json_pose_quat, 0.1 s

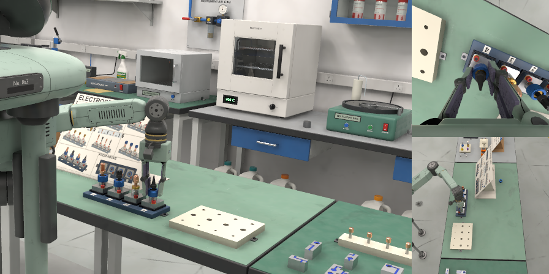R 681 -126 72, 0 0 -100, -14 99 0, 30. Base. Camera -709 -738 584, 93 31 -22, 33 -94 7
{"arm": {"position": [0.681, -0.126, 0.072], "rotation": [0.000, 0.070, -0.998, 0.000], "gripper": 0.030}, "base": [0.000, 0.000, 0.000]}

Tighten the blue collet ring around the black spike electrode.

{"arm": {"rotation": [0.000, 0.037, -0.999, 0.000], "gripper": 0.021}}
